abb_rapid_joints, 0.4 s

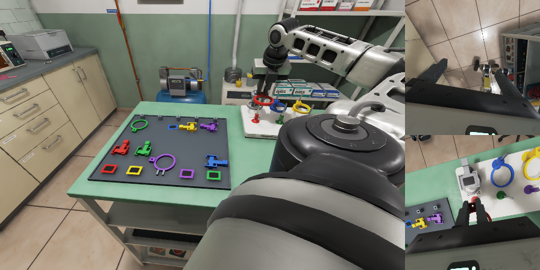R joints 84 114 -76 93 82 -86 39, 235 -673 1014, 15 -26 -95, -87 -50 0, 15. L joints -30 124 33 98 119 -84 25, 420 358 1069, 0 0 -100, 0 -100 0, 110. Torso joints 398. Base. Head -55 40. Camera 89 -70 1281, 44 -63 -64, -82 -57 0
T_ROB_R: MoveAbsJ [84.3,114.5,-75.7,93.4,82.0,-85.6,39.3], vmax, fine, tool0;
T_ROB_R: g_MoveTo 14.9;
T_ROB_L: MoveAbsJ [-29.7,124.0,32.7,98.2,118.7,-84.3,24.8], vmax, fine, tool0;
T_ROB_L: g_MoveTo 110.0;
Set_torso [398.2];
Set_base [0.0,0.0,0.0];
Set_head [-54.9,39.8];

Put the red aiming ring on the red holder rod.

T_ROB_R: MoveAbsJ [84.5,115.8,-77.3,95.3,82.5,-84.0,40.2], vmax, fine, tool0;
T_ROB_R: g_MoveTo 0.0;
Set_base [0.1,0.1,0.0];
